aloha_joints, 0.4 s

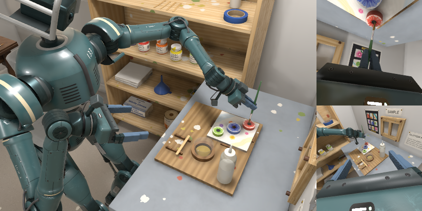R joints 38 23 -7 139 -113 90 5, 397 -78 1171, 51 77 -38, 84 -54 3, 110. L joints 83 58 -97 94 -147 59 -100, 627 385 966, 72 31 -62, -38 92 1, 8. Torso joints 412. Base. Camera 753 -504 1726, -40 62 -67, 85 52 -3
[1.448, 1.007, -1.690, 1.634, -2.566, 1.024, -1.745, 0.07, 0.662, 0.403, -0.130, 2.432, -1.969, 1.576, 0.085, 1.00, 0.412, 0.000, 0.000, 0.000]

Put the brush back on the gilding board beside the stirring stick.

[1.470, 1.004, -1.722, 1.626, -2.554, 1.008, -1.738, 0.00, 0.668, 0.402, -0.131, 2.430, -1.969, 1.579, 0.088, 1.00, 0.410, 0.000, 0.000, 0.000]
